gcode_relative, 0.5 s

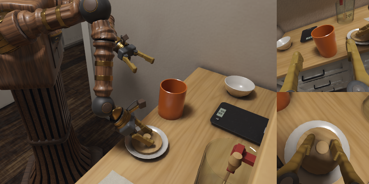R 498 -461 43, 71 -6 -70, -8 -100 1, 38. L 526 -165 174, 61 -75 -25, -78 -63 -1, 100. Camera 371 -971 617, 14 80 -58, 99 -15 2

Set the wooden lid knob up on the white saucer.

T1 G91 G1 X-15.3 Y1.3 Z27.9 A0.0 B0.0 C0.0 S68.1
